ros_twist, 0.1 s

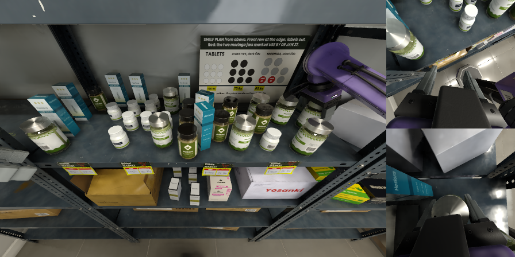R 543 -461 1289, 8 -49 -87, -98 -17 0, 67. L 307 390 1302, 44 -32 -84, -59 -81 0, 65. Base. Head 0 40. Camera 135 0 1553, 77 0 -64, 0 -100 0

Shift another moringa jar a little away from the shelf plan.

right_twist: {linear: {x: -0.001, y: 0.003, z: 0.042}, angular: {x: 0.00, y: 0.00, z: 0.00}}
right_gripper: {position: 0.057}
left_twist: {linear: {x: 0.000, y: 0.004, z: 0.001}, angular: {x: 0.00, y: 0.00, z: 0.00}}
left_gripper: {position: 0.065}
cmd_vel: {linear: {x: 0.000, y: 0.000}, angular: {z: 0.00}}
head: {pan: 0.00, tilt: 0.00}
